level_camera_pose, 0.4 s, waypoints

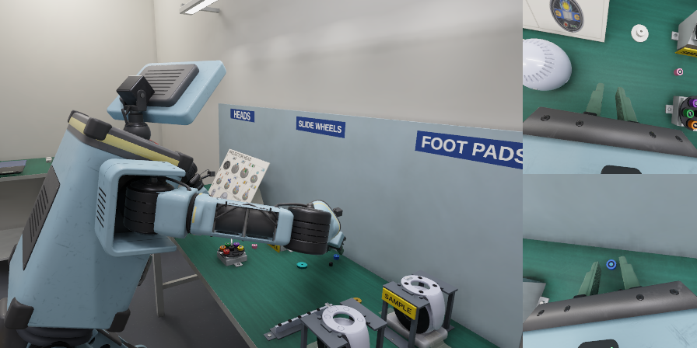R 262 535 1072, 45 71 54, 77 -1 -64, 34. L -195 484 1296, 45 87 22, 43 0 -90, 23. Base. Camera 578, 0 24 97, 100 -1 0
R566634518545571554577499436034 L451621574545587522543500410023 B500500500

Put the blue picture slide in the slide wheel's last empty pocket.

R567639520546571553577498436034
